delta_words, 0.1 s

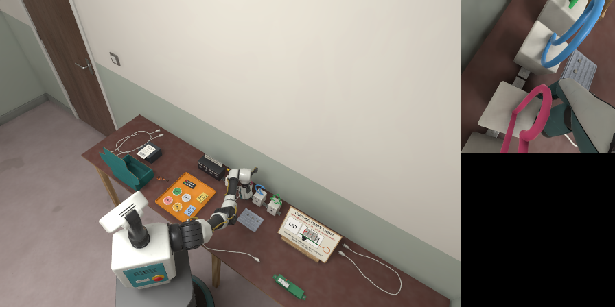R 138 1568 1009, -41 85 33, 60 52 -61, 8, tips 13 37 124, 25 60 126, 7 61 127, -10 43 56, -22 41 51. Base. Camera 1617, 3 76 65, 100 -4 0

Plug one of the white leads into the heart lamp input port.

R right 1 close 8t503508498i498493498m499491497r500499500l501499501 B500500500
